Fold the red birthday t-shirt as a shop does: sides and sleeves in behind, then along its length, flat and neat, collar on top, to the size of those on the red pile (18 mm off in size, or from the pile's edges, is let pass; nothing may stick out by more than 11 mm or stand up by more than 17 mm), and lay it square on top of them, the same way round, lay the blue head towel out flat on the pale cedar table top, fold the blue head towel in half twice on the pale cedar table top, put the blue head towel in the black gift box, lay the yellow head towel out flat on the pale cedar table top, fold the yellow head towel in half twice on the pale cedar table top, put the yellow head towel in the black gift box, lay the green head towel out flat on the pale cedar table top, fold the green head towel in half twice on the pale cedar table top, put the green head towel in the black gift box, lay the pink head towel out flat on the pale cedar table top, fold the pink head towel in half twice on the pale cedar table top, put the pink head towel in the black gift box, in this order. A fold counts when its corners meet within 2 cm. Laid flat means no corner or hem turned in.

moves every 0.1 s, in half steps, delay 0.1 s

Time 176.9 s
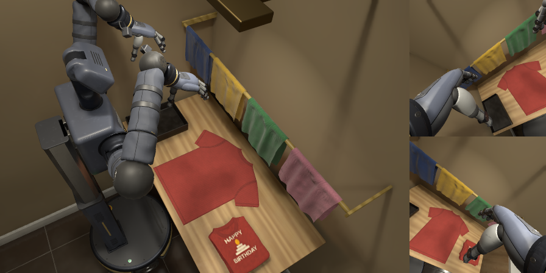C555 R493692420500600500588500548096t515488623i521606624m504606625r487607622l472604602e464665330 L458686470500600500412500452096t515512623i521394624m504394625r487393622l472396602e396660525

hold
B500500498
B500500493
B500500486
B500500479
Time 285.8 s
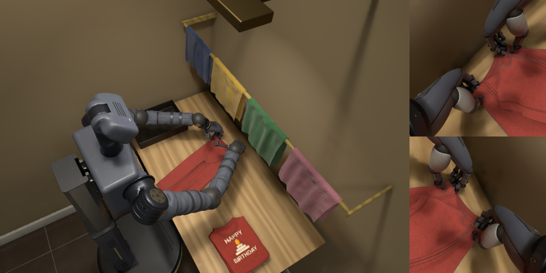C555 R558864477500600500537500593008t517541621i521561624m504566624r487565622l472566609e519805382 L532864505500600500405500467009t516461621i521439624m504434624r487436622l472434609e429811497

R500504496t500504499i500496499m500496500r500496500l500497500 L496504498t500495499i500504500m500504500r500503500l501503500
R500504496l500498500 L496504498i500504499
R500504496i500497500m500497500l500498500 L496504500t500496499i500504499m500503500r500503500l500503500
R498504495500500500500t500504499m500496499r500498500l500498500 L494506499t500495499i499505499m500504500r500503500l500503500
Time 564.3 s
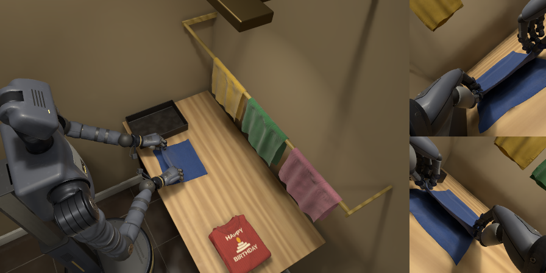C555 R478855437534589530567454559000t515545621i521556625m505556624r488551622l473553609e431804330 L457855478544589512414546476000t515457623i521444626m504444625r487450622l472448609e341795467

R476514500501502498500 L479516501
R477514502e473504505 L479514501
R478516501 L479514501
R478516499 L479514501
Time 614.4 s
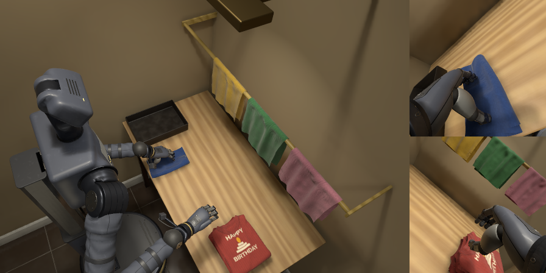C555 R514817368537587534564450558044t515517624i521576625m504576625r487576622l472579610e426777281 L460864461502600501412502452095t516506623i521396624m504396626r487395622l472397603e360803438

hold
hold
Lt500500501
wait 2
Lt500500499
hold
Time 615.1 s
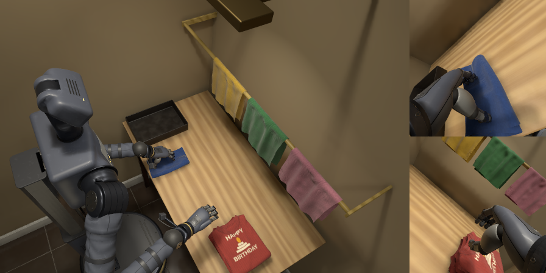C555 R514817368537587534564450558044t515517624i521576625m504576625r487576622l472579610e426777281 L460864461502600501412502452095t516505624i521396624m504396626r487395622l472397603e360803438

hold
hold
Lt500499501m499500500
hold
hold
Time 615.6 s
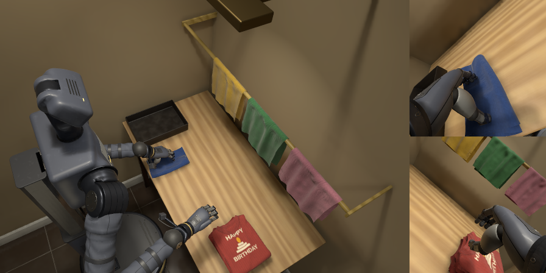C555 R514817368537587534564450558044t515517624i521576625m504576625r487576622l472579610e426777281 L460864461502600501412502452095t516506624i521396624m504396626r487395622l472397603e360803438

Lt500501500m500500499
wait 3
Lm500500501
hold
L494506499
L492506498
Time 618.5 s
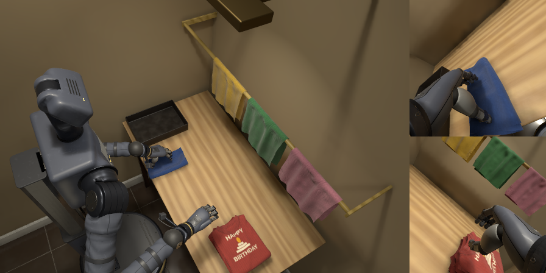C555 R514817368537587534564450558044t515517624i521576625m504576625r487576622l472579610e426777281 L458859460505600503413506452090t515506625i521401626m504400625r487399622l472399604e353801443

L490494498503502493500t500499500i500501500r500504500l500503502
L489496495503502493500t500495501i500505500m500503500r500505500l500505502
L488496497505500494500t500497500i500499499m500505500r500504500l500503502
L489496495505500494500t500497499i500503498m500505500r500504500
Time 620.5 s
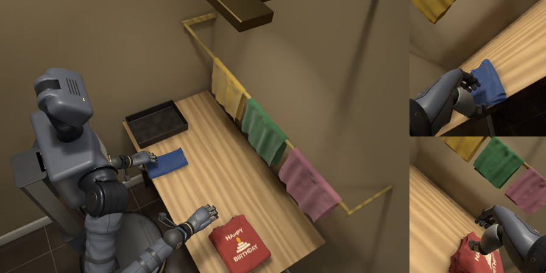C555 R514817368537587534564450558044t515517624i521576625m504576625r487576622l472579610e426777281 L443860453534592519419539457041t515482624i521425626m504427625r488427622l472425609e335790424

L486516491503500495500t500496500i500504500e500494480
L489510495t500499500i500502500m500501500e497498501
L496506498501500498500t500494499i500504499m500502499e497500507
Lt500501500i500501500m500501500
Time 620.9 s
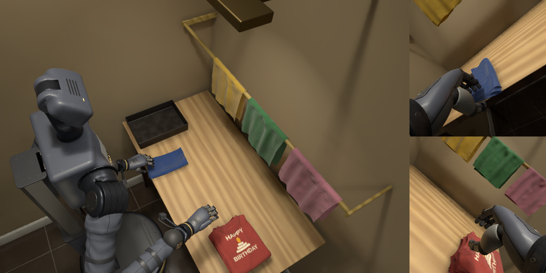C555 R514817368537587534564450558044t515517624i521576625m504576625r487576622l472579610e426777281 L440863451537591520420542457034t515478624i521429626m504430625r488429622l472427609e334789422

Lt500495500i500503500m500502500
Lt500501500i500499500m500499500
Lm500499500
Lt500502500
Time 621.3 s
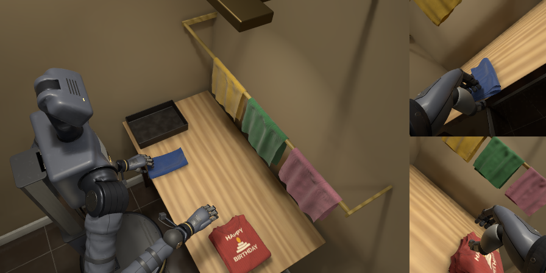C555 R514817368537587534564450558044t515517624i521576625m504576625r487576622l472579610e426777281 L440863452537591520420542457029t515475624i521432625m504431625r488429622l472427609e334789423

L498504499e496502518
L498506499e495504529
L500508500e498506528
L500510500e500506524
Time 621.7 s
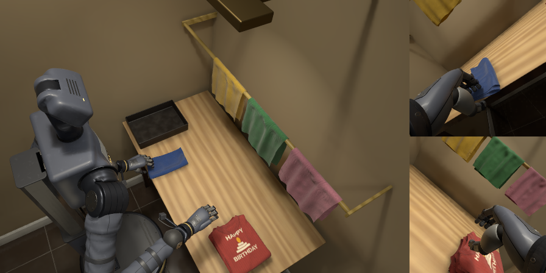C555 R514817368537587534564450558044t515517624i521576625m504576625r487576622l472579610e426777281 L440864452537591520420542457032t515477624i521430625m504430625r488429622l472427609e334790427

L500508500e500504524
L499506497e499502522
L498504499e500502518
hold
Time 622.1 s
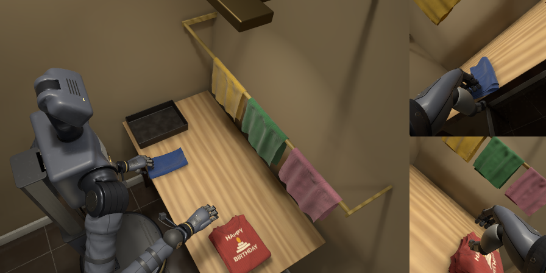C555 R514817368537587534564450558044t515517624i521576625m504576625r487576622l472579610e426777281 L440866451537591520420542457032t515477624i521430625m504430625r488429622l472427609e334791431

hold
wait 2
L500502500
hold
L500502500
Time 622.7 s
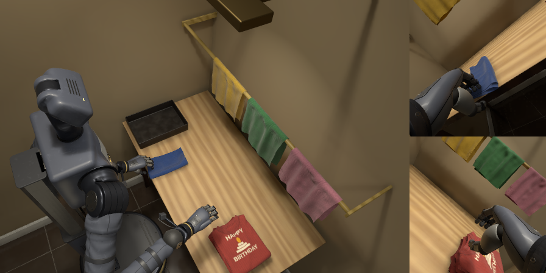C555 R514817368537587534564450558044t515517624i521576625m504576625r487576622l472579610e426777281 L440866451537591520420542457032t515477624i521430625m504430625r488429622l472427609e334791432

L500502500
hold
L500502500
hold
hold
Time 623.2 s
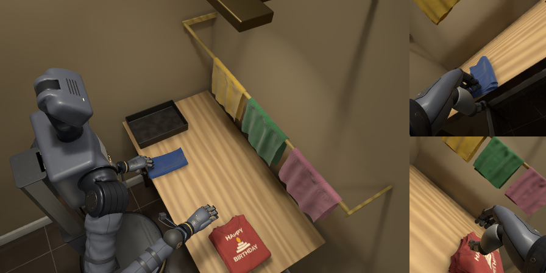C555 R514817368537587534564450558044t515517624i521576625m504576625r487576622l472579610e426777281 L440866451537591520420542457032t515477624i521430625m504430625r488429622l472427609e334791432

hold
Li500499500r500504500l500503500
L498502499t500496500i500501500m500501500r500506500l500505500e497500516
L496500498t500498500i500502500m500503500r500503500l500503500
L495500497t500498500i500501500m500501500r500502500l500503500
L495500497t500493499i500504500m500503500r500502500l500502500
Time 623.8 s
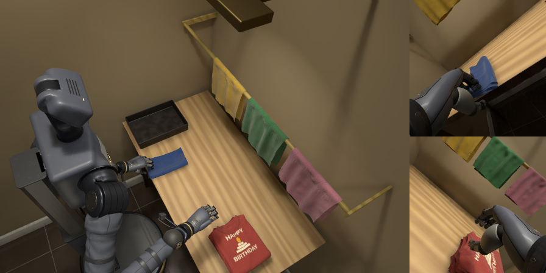C555 R514817368537587534564450558044t515517624i521576625m504576625r487576622l472579610e426777281 L440866451537591520420543457030t515475624i521430625m504430625r488433622l472431609e334791434

L495500497t500497500m500505500
L495500497t500497500i500504500l501501500
L495500497t500499501i500505500m500505500r500502500l501503500
L496500498t500501500i500501500m500501499r500503500l500504500
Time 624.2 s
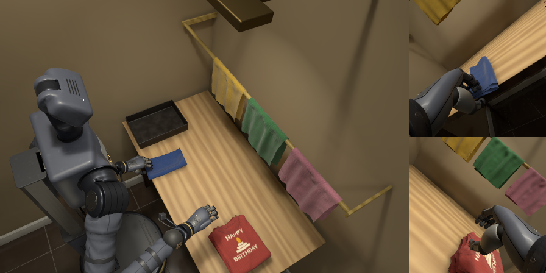C555 R514817368537587534564450558044t515517624i521576625m504576625r487576622l472579610e426777281 L438866451537591520420542457022t515471624i521434625m504433626r488435622l472433609e332790434

L496500498t500495499i500503499m500503499r500504500l500504500
L495500497t499500500i500501500m500501500r500504500l500503500
Lt500494499i500504499m500503500l500502500
Lt501490497i500507498m500504499
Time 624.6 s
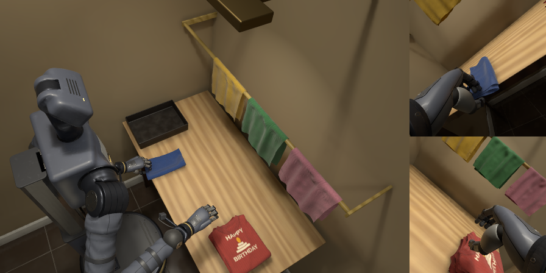C555 R514817368537587534564450558044t515517624i521576625m504576625r487576622l472579610e426777281 L438866450537591520420542457018t515468624i521436625m504434625r488439622l472437609e332790434

Lt502485495i500509497m500505498l500501500
L498502499i500507498r500501500
Lm500503499l500501500
hold
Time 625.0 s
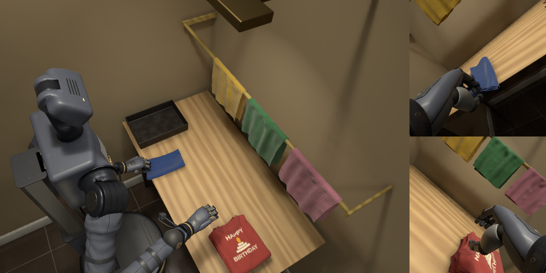C555 R514817368537587534564450558044t515517624i521576625m504576625r487576622l472579610e426777281 L437866450537591520420542457004t516459621i521441624m504438624r488441622l472439609e332790434

Li500505499r500501500l500501500
Lm500503500
L498502499t500494499i500506499
L496502498t500494498r500502500l500501500
L496502498t500493498i500506498m500504499l500502500
L496500498t500492498i500507498r500503500
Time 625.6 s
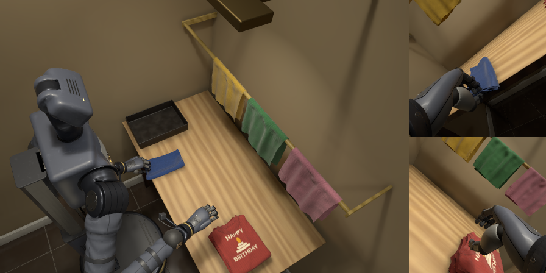C555 R514817368537587534564450558044t515517624i521576625m504576625r487576622l472579610e426777281 L437865450537590520420543457003t516458621i521441625m504439625r488442622l472440609e332790434

Lm500504499l500502500
hold
L500500500t501491497i499508498m500504499r500502499l500502500
hold
Lm500504499r500502499
L499500502t501490496i500509497m500504499r500502500l500501500
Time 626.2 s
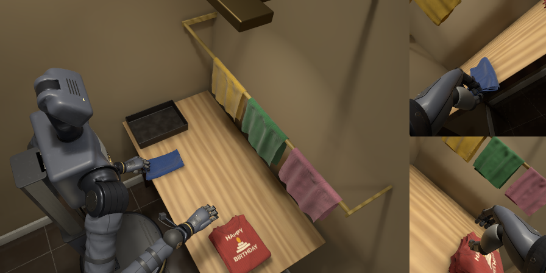C555 R514817368537587534564450558044t515517624i521576625m504576625r487576622l472579610e426777281 L437865450537591520420542457001t516458622i521442625m504441625r488445622l472444609e331789434

hold
Lm500504499r500502500
hold
L500500500
L502494501i499509497m501504498l501501500
L505488503499500502500
L511478505
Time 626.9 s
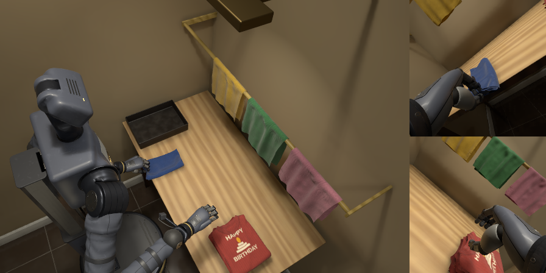C555 R514817368537587534564450558044t515517624i521576625m504576625r487576622l472579610e426777281 L437864450537591520420542457001t516458622i521442625m504442625r488447622l473445609e331789433

L515470507498500504500m500504499
L517462510
L521458512496500503500
L523456513496500503500t501489496r500501500
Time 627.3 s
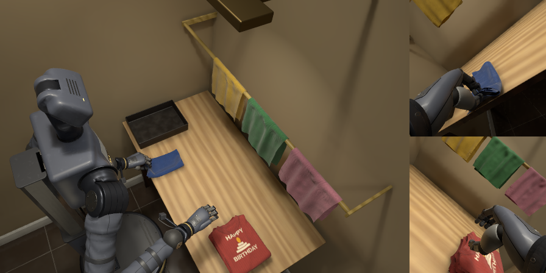C555 R514817368537587534564450558044t515517624i521576625m504576625r487576622l472579610e426777281 L440857451535592519419540457001t516458622i521442625m504443625r488447622l473445609e331789431

L523456513498500504500
L523458513498500504500
L525458514498500504500i500510497
L526458514498502504500
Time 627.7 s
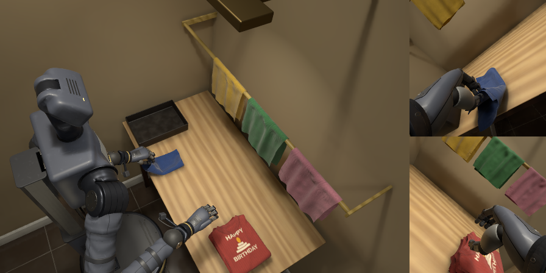C555 R514817368537587534564450558044t515517624i521576625m504576625r487576622l472579610e426777281 L445848454533593517418537456001t516458623i521442625m504443625r488447622l473445609e331790439

L526458514
L526460514499500502500t500488495m500504498r500501500l500501500
L526460514498500504500
L528460515
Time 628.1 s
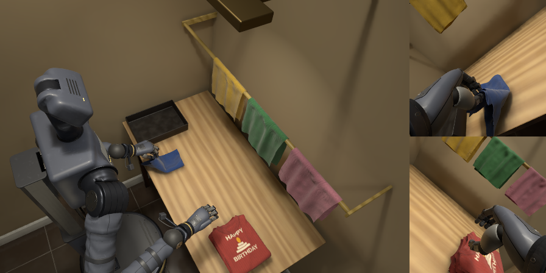C555 R514817368537587534564450558044t515517624i521576625m504576625r487576622l472579610e426777281 L450840457531594516417534456001t517459623i522443626m504443625r488448622l473446609e335792446

L528460515499500502500
L528460515498500504500e531514532
L528460515e533514533
L528462515499500502500e536512528
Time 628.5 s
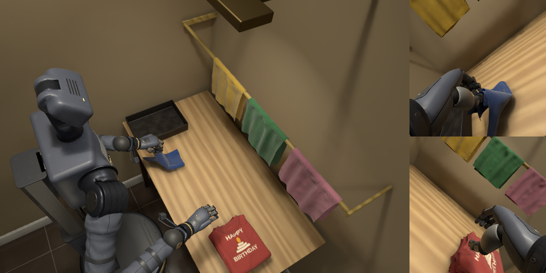C555 R514817368537587534564450558044t515517624i521576625m504576625r487576622l472579610e426777281 L456831460528595515416532456001t517459623i522443626m504443625r488448622l473446609e341795453

L528462515499500502500
L529462518498500504500
L531462519
L530462521
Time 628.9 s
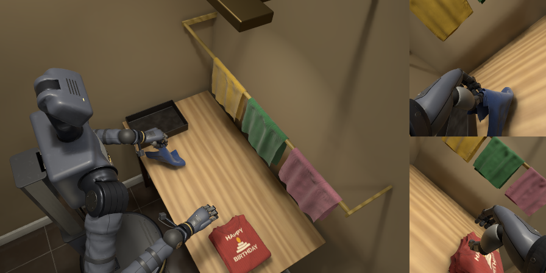C555 R514817368537587534564450558044t515517624i521576625m504576625r487576622l472579610e426777281 L463822465526595514416530456001t517459623i522443626m504443625r488448622l473446609e351798459

L530462521497500501500
L530462521
L532462521499500502500
L531462523498500504500
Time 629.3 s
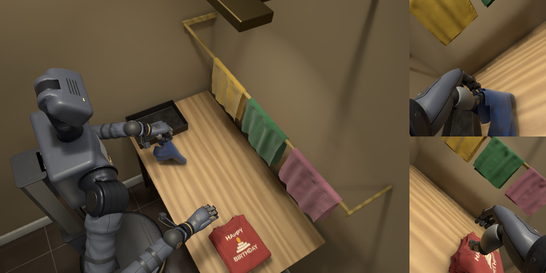C555 R514817368537587534564450558044t515517624i521576625m504576625r487576622l472579610e426777281 L470814469526596513415529455001t517459623i522443626m504443625r488448622l473446609e361800464

L529464522
L527466523499500502500
L527468523
L524470524499500502500
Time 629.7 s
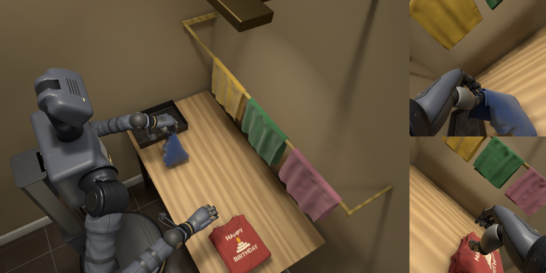C555 R514817368537587534564450558044t515517624i521576625m504576625r487576622l472579610e426777281 L475807473524596512415527455001t517459623i522443626m504443625r488448622l473446609e369800467

L522472524
L518472528
L513474533
L508476539
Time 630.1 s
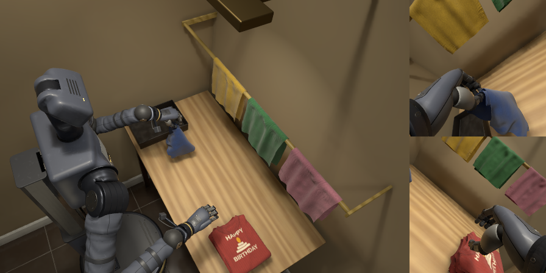C555 R514817368537587534564450558044t515517624i521576625m504576625r487576622l472579610e426777281 L480801480523597512415526455001t517459623i522443626m504443625r488448622l473446609e377799473

L505476542
L502478547
L501480551
L499484546
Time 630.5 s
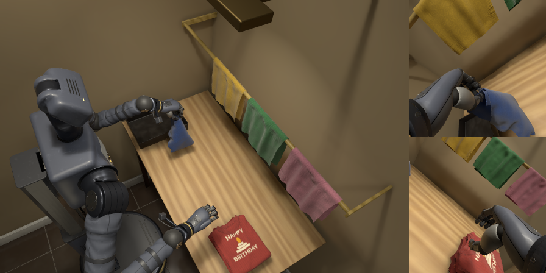C555 R514817368537587534564450558044t515517624i521576625m504576625r487576622l472579610e426777281 L481796490523597512415526455001t517459623i522443626m504443625r488448622l473446609e379796479

L497486539
L497488530
L497492521
L498496510
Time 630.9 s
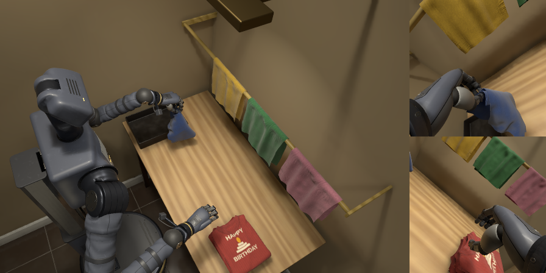C555 R514817368537587534564450558044t515517624i521576625m504576625r487576622l472579610e426777281 L480794497523597512415526455001t517459623i522443626m504443625r488448622l473446609e378794483

hold
L500500500
hold
hold
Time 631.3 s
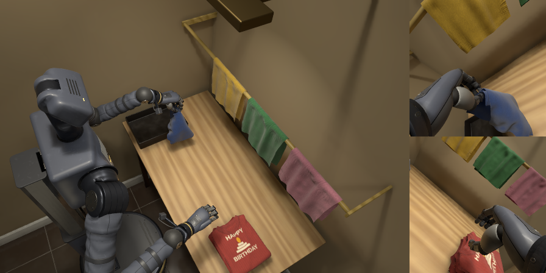C555 R514817368537587534564450558044t515517624i521576625m504576625r487576622l472579610e426777281 L480794497523597512415526455001t517459623i522443626m504443625r488448622l473446609e378794483

hold
hold
hold
hold
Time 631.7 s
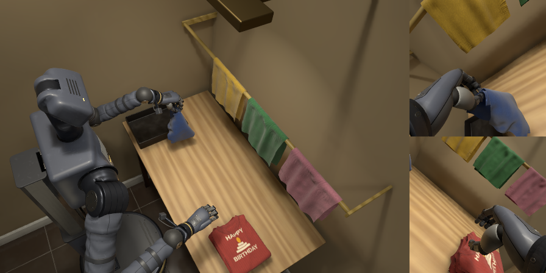C555 R514817368537587534564450558044t515517624i521576625m504576625r487576622l472579610e426777281 L480794497523596512415526455001t517459623i522443626m504443625r488448622l473446609e378794483

hold
hold
hold
hold
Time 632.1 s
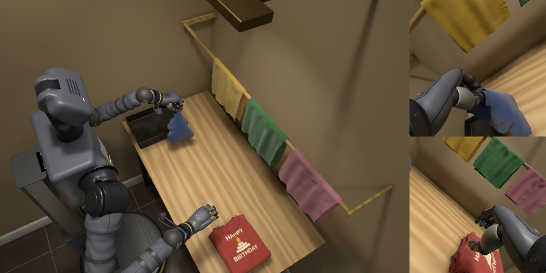C555 R514817368537587534564450558044t515517624i521576625m504576625r487576622l472579610e426777281 L480794497523596512415526455001t517459623i522443626m504443625r488448622l473446609e378794483

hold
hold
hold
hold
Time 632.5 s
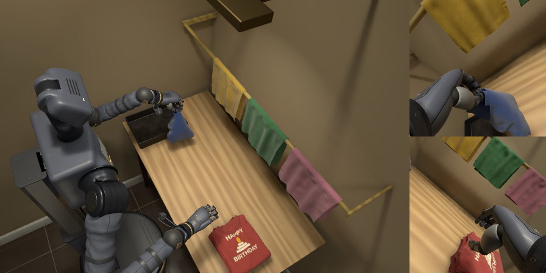C555 R514817368537587534564450558044t515517624i521576625m504576625r487576622l472579610e426777281 L480794497523596512415526455001t517459623i522443626m504443625r488448622l473446609e378794483

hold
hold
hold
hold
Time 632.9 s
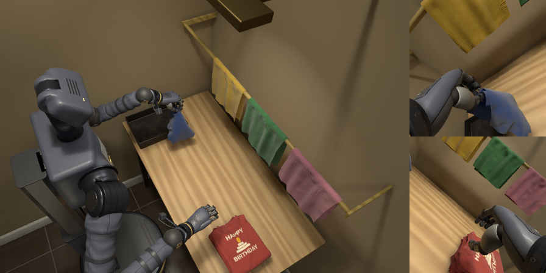C555 R514817368537587534564450558044t515517624i521576625m504576625r487576622l472579610e426777281 L480794497523596512415526455001t517459623i522443626m504443625r488448622l473446609e378794483

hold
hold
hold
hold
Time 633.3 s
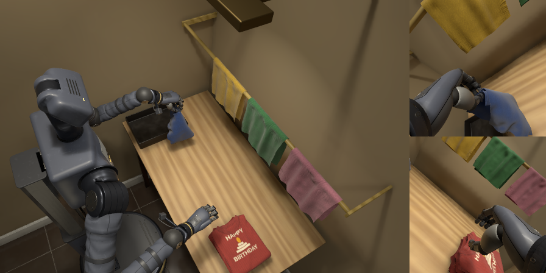C555 R514817368537587534564450558044t515517624i521576625m504576625r487576622l472579610e426777281 L480794497523596512415526455001t517459623i522443626m504443625r488448622l473446609e378794483

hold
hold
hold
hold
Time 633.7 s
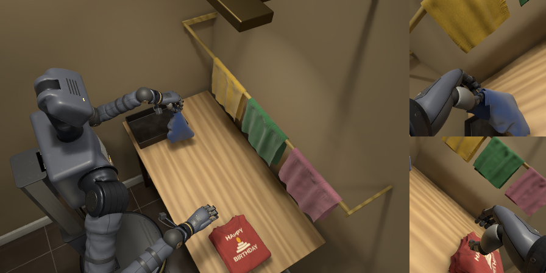C555 R514817368537587534564450558044t515517624i521576625m504576625r487576622l472579610e426777281 L480794497523596512415526455001t517459623i522443626m504443625r488448622l473446609e378794483

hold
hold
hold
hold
